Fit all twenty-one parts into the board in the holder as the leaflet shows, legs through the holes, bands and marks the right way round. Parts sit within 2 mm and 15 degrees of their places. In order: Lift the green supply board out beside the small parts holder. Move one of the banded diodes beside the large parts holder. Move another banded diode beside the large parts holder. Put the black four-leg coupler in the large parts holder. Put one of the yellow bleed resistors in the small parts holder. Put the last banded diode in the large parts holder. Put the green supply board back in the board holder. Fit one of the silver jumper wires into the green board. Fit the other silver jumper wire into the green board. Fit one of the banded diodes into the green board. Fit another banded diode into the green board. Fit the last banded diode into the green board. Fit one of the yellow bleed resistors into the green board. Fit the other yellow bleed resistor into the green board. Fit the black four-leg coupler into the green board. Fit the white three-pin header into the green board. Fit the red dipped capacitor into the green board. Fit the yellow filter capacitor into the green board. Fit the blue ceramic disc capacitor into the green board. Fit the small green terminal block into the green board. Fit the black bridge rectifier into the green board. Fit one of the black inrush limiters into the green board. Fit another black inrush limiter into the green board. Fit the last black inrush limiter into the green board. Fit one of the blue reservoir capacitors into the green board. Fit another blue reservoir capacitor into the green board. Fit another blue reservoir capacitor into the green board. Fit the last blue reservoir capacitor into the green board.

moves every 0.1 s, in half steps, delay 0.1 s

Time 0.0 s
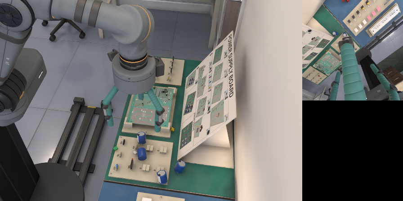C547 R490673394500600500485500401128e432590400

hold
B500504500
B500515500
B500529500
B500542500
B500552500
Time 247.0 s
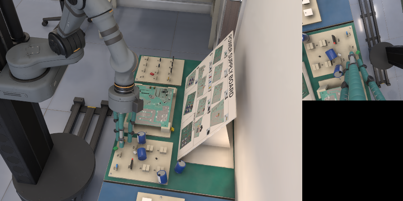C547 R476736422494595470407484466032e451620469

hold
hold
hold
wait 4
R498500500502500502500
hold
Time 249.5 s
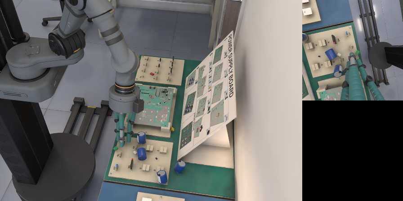C547 R476735422493595471408483466026e451620468

R502486500500496500500
R500480502502492500500
R501478504505488503500
R505476505505484505500
R510478511505478505500
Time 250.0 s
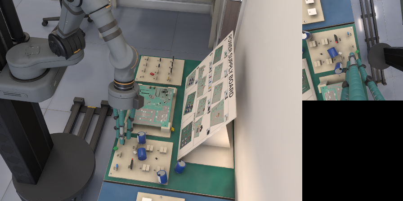C547 R476731422494596472410483461026e449618470

R510480515507474505500
R513484518509470507500
R517490520509468507500
R517496524507466507500
R518498526507466505500
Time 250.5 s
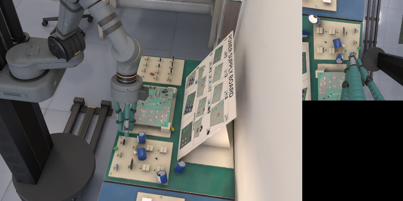C547 R479726426495597476424481438026e447616471

R518500526509466505500
R520500526509466505500
R520502526509466505500
R520500528509466505500
R520500526506466503500
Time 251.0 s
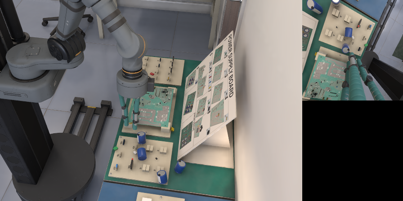C547 R484726434497598482450483415026e448616471

R520500526506466503500
R520500528508466503500
R520500528508466503500
R520500526506466501500
R520500526506466501500
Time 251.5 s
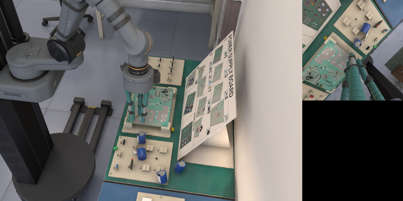C547 R489726441498599488481488403026e450616472

R518502526508466501500
R517502524508466501500
R517502520506468501500
R515504518504472499500
R510508517504474499500
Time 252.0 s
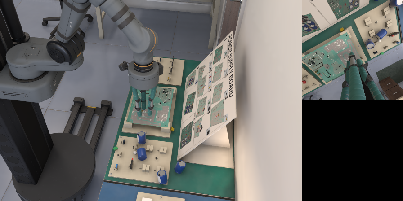C547 R494726448500600494513494401026e451616471

R508508513506476499500
R507508509504480499500
R505508505504484499500
R503510504502488500500
R500512502502490500500
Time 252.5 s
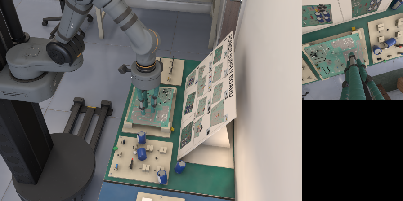C547 R496728451501600497534497406026e453617470

R500516502
R500514500
R500508500
hold
R500500500
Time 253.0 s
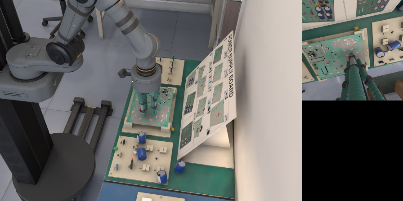C547 R497732452501600498538498408026e455618469

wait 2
R500502498
R500504498
R498506498
R498506500
hold
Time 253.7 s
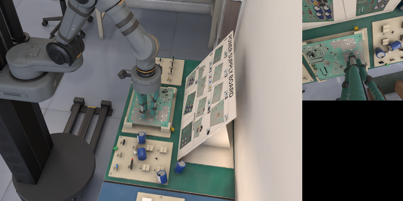C547 R496733451501600498538498408026e455618469

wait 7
R500502500
hold
R500502500
R500502500
R500502500
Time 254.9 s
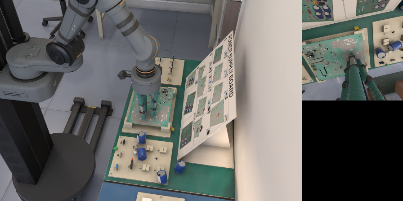C547 R496733451501600498538498408026e456618469

R500502500
R500504500
hold
hold
hold
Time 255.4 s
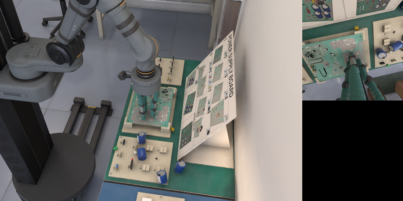C547 R496734451501600498538498408026e456619469

hold
hold
hold
R500500500500500500504
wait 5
R500498500
R500496500
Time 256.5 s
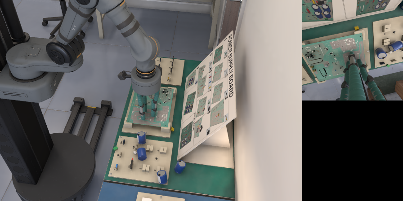C547 R496734451501600498538498408030e456619469

R500492500
R500490500
R500488500500498500500
R500486502500494500500
R503488508500488500500
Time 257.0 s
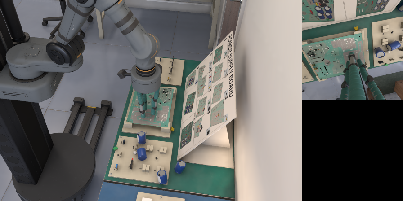C547 R496731452501600498539498408030e455618469

R506492513500482500500
R509494523500478502500
R513496533500472502470
R516498544500468500500
R519500550500466500500
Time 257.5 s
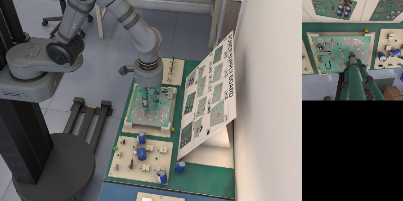C547 R499729458501600499558498418026e454617472

R520500556500466502500e513504535
R522500558500466502500
R522500560500466500500
R520500558500464500500
R522500560502464500500
